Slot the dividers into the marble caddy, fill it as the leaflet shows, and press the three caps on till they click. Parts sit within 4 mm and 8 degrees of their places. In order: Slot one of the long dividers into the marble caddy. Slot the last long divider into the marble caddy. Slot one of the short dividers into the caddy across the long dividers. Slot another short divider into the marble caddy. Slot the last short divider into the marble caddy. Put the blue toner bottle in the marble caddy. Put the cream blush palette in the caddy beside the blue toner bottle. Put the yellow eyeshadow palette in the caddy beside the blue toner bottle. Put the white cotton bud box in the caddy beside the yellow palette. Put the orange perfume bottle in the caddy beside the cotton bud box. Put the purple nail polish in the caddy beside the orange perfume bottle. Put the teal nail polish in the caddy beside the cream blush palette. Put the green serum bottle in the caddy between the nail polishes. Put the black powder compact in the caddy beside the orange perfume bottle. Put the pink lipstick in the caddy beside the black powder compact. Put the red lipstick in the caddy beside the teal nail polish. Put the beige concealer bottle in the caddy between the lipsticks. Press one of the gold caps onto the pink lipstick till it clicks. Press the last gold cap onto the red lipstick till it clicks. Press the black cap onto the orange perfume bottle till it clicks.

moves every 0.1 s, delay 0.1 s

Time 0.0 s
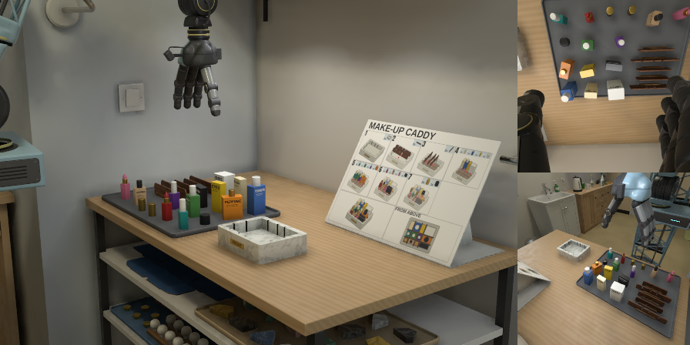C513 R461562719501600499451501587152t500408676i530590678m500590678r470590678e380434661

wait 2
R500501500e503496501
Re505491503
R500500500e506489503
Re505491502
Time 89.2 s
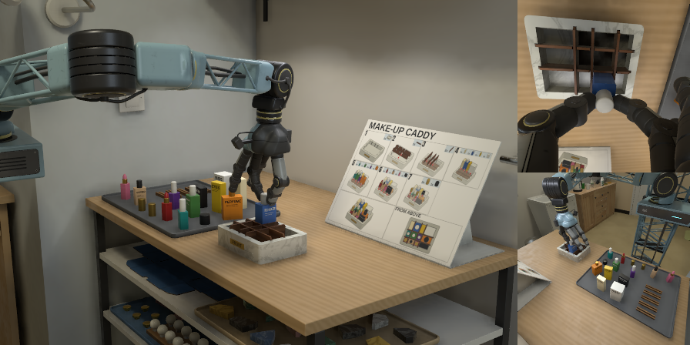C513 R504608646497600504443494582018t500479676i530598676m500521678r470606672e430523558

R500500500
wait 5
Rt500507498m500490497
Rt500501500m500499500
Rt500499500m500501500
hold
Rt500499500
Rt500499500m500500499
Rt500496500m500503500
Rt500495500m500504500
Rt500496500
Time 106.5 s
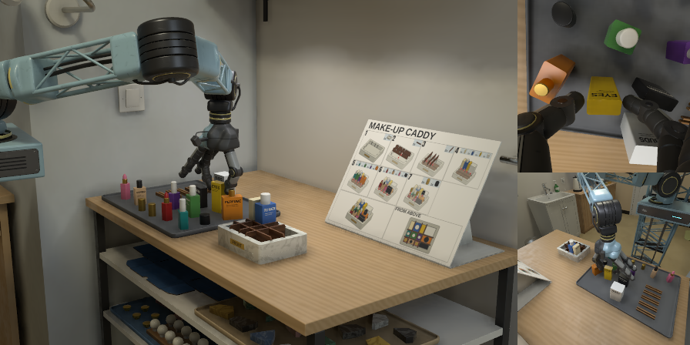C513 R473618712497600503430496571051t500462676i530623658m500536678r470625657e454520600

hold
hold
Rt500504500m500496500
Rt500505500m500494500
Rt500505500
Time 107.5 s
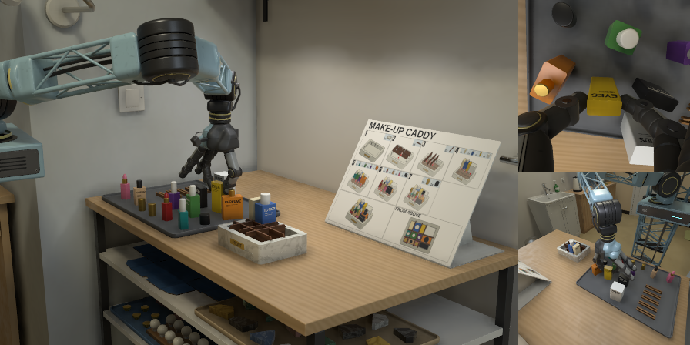C513 R473618712497600503430496571038t500468676i530623658m500529679r470625657e454520600

Rt500511496i500494505m500481493r500493506
Rt500513496i500491507m500480493r500493506
Rt500513496i500492506m500480493r500492506
Ri500495504r500492506
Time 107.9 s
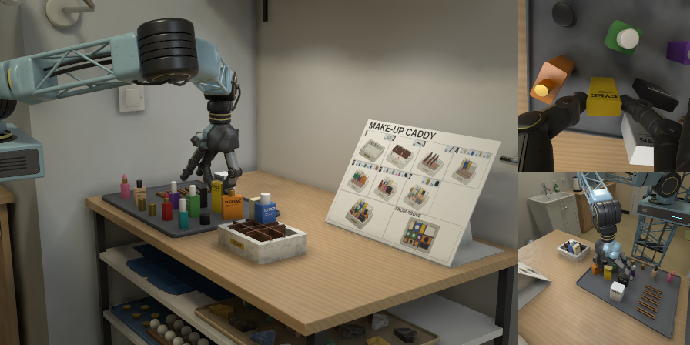C513 R473618712497600503430496571036t500469676i530613667m500528678r470618662e454520600

Ri500498501r500492506
Rr500492505
Ri500499500r500492505
R500495500i500496503r500492505
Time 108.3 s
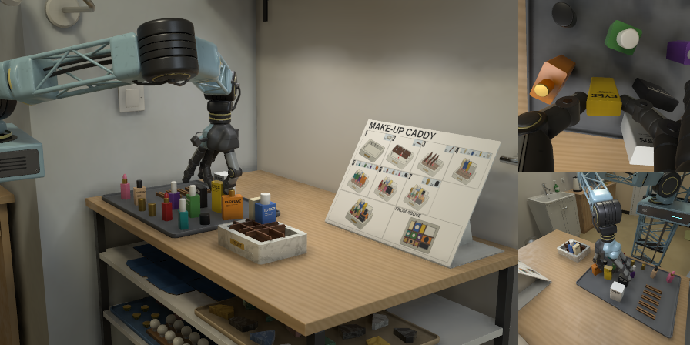C513 R473618712497600503430496571036t500469676i530608670m500528678r470608669e454520600

R499487500i500493504r500492505
R499477500500501500500i500494503r500493504
R500467499500504500500i500499500e494482496
R505459491500510500500i500498501e490479489
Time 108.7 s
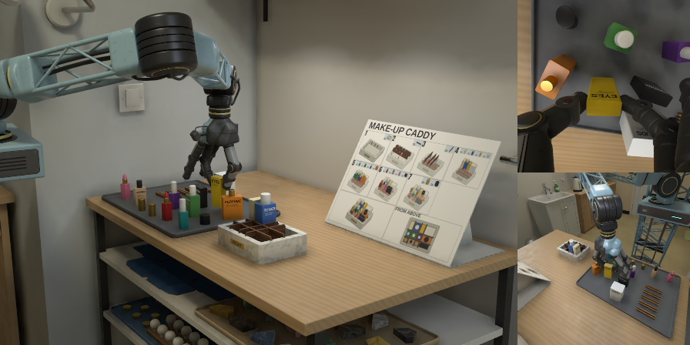C513 R473608712498600503432496573036t500469676i530602673m500528678r470599675e452514599

R511456478500518501500i500496502r500498501e484474480
R517458465500525501500e478471471
R522466455500531500500e474473466
R525475448499535500500e473478465
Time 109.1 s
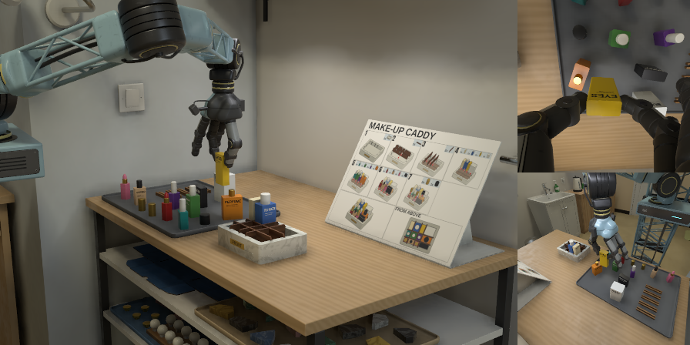C513 R480591698499600504462496592036t500469676i530599675m500528678r470598675e443502587

R527481445499538501500i500498501m500480494r500499500e473481467
R528484445500540501500e472481470
R528485445500540500500e473481474
R528486444499539500500i500498500r500498501e474482478
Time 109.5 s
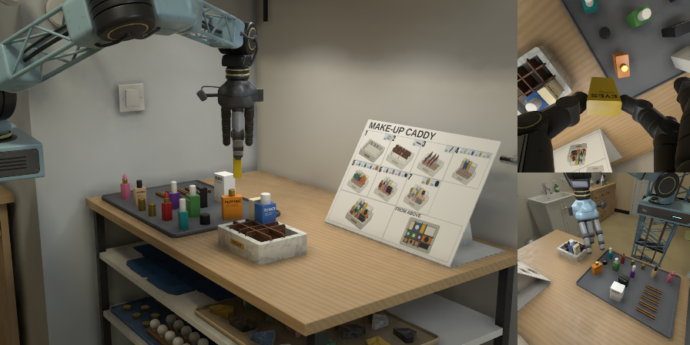C513 R490584676500600505513495599036t500469676i530597676m500528678r470596676e431494573

R528487444499538500500e476484482
R529492444499536500500e479488484
R528500445499533500500e484494486
R524514453499527500500e491501488
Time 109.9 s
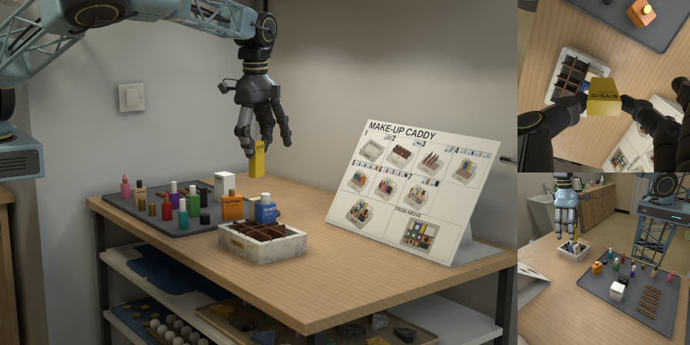C513 R502580652502600503565496576036t500469676i530595676m500528678r470595677e422489566

R517532467500521500500e499510491
R509541482500513499500e505515495
R503540494499505499500e507516498
R500531500e508514500
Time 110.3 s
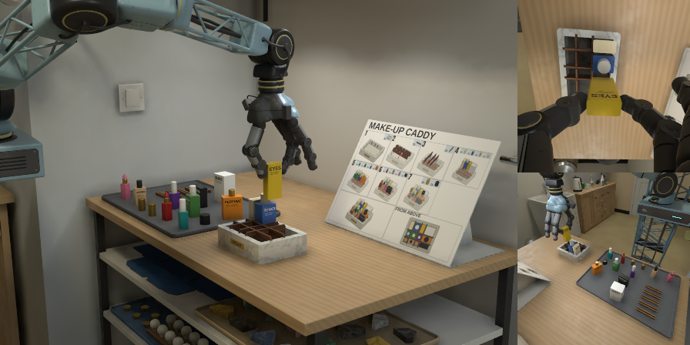C513 R509596638503600502583496555036t500469676i530595676m500528678r470595677e423495563

R499522502
R499513501
hold
hold
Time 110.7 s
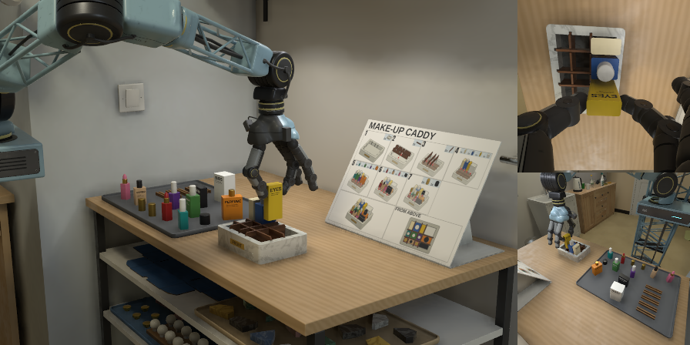C513 R509602639503600502583496556036t500469676i530595676m500528678r470595677e425498563

R500500500
hold
hold
R500501500500499500500
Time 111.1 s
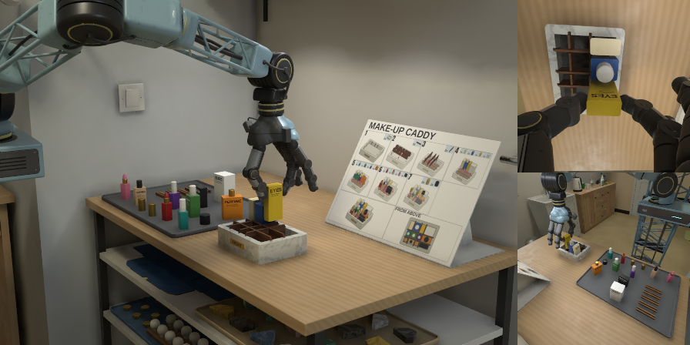C513 R509602639503600502583496556036t500469676i530595676m500528678r470595677e425498563

R501503500499499500500
R501504500
R500504500
R499505500
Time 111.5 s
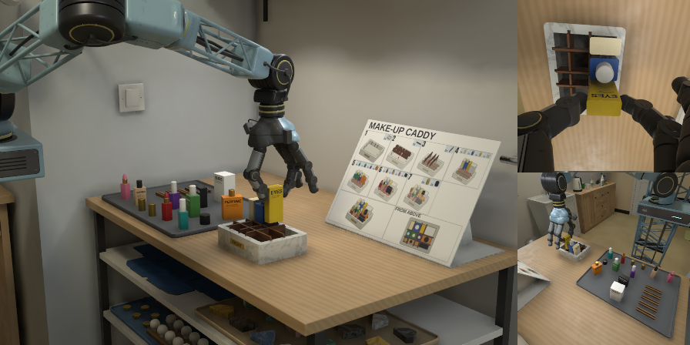C513 R509604639503600501582497557036t500469676i530595676m500528678r470595677e425498564

R500505500
R500505501
R500505501
R500505500e501506498
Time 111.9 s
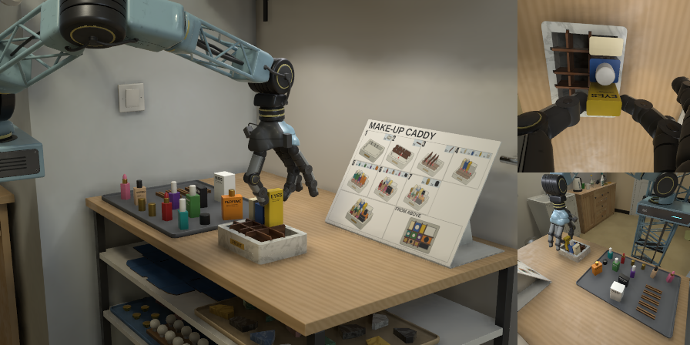C513 R509606639503600501582497557036t500469676i530595676m500528678r470595677e426499564

R500505500
R500505500
R500505501
R500505500
